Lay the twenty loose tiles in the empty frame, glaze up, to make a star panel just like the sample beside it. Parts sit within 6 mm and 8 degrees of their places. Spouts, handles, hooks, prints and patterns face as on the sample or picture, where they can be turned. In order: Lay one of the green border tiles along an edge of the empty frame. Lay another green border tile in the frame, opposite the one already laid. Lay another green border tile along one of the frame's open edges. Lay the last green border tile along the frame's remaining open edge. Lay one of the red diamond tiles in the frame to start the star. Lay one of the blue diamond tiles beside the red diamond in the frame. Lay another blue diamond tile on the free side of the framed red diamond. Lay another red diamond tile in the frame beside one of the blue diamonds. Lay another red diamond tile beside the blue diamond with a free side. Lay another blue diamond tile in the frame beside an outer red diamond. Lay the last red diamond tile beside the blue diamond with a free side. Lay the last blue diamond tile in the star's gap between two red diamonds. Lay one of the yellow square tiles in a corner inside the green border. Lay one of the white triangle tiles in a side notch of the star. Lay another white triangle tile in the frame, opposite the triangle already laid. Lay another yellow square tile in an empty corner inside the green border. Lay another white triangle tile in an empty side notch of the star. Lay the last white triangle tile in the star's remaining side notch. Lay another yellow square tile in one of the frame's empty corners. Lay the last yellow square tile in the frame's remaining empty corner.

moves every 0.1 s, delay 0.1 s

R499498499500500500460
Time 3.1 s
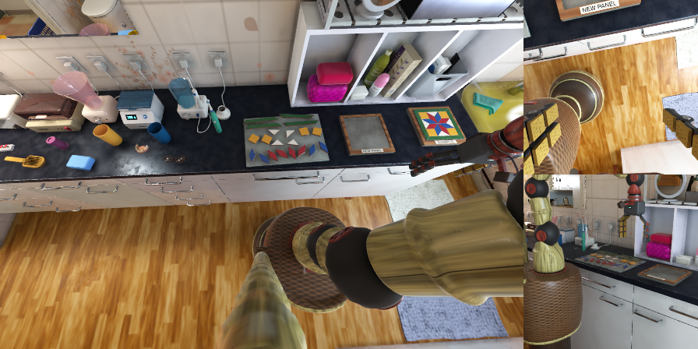C569 R643637305500600501600500491132e561528253

R496499502500499500460
R491501508500496500460
R483505517500492500500
R475507527500488500460
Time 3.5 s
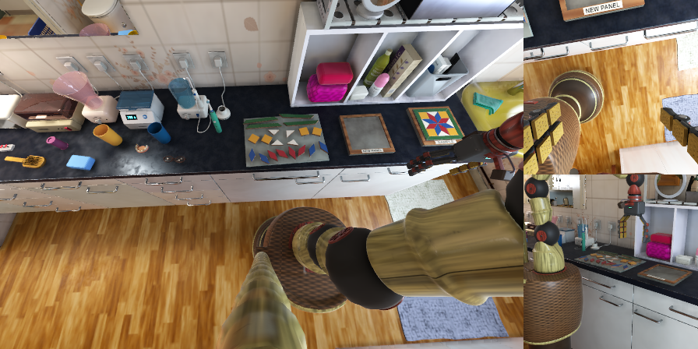C569 R641638308500600500600500495124e561528254

R469509535501485500460
R466510539501484500460
R464511540501483500460
R464512541501482500460
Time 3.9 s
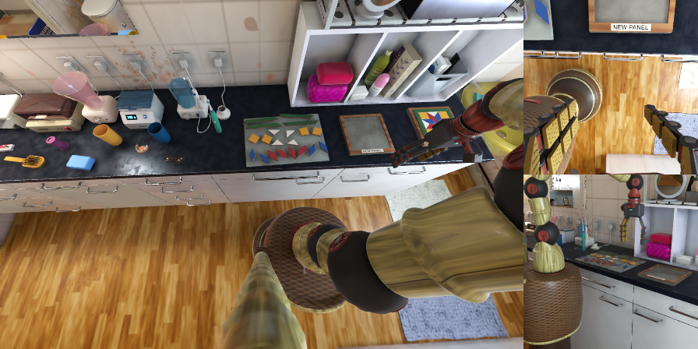C569 R630642322501600500599499515088e560528256

R463512541501482501460
R464511541501482501460
R464511541501482501467
R464511541501482500500
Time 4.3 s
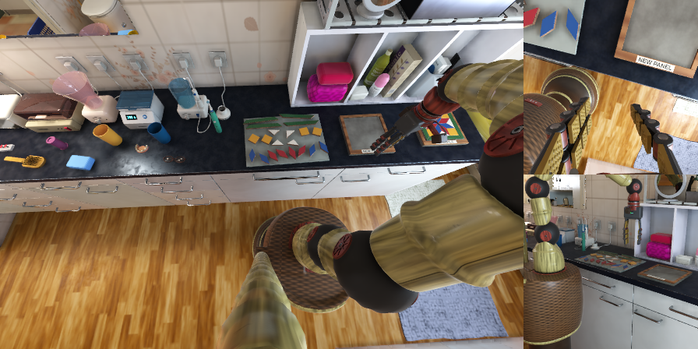C569 R615647338500600500592500539052e561529261

R464511541501482500500
R464511541501482501500
R464511541501482501500
R464511542501482501500
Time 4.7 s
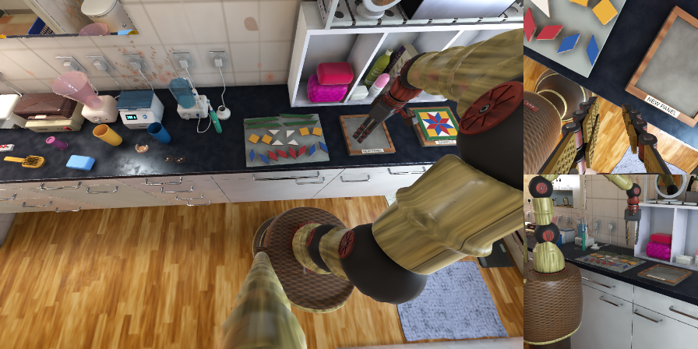C569 R601652355500600500580500561032e562531270

R464511542501482501500
R464512541501482501500
R465511541501482500500
R465511541501482500500
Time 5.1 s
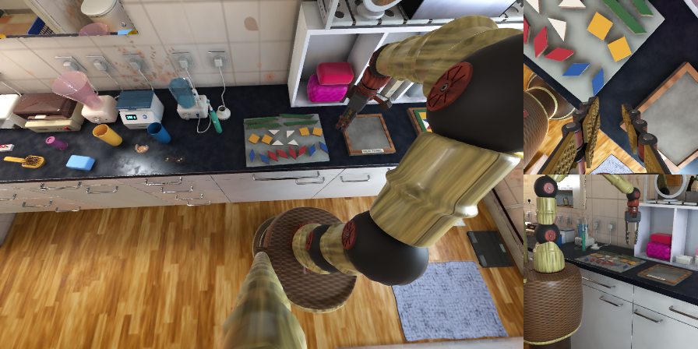C569 R586658371500600500562500578032e561535282

R465510541501483501500
R466511540501483501500
R470509536501485501500
R475508529501487500500
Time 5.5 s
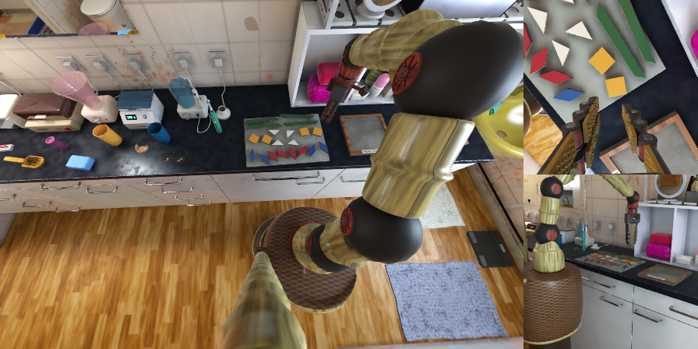C569 R572663387500600500542500591032e558540295

R483504520501491500500
R490502512501494501500
R496500505501497501500
hold
